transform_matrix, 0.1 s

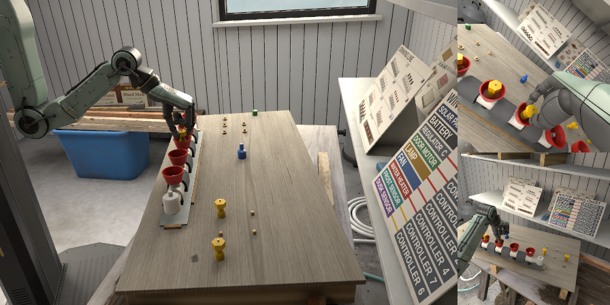R 471 -83 853, 0 0 -100, 98 -22 0, 5, tips 9 38 149, 32 70 151, 8 54 83, -14 50 74. Base. Camera 396 -1098 1264, 19 88 -44, 97 -24 -7
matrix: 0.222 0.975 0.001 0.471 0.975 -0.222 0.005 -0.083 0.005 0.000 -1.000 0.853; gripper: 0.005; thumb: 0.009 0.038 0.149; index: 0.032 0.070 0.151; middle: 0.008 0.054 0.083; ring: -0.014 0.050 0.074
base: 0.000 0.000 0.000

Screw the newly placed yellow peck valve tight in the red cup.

matrix: 0.222 0.975 0.000 0.471 0.975 -0.222 0.004 -0.082 0.004 -0.001 -1.000 0.853; gripper: 0.000; thumb: 0.020 0.044 0.147; index: 0.027 0.064 0.148; middle: 0.008 0.054 0.084; ring: -0.014 0.050 0.073
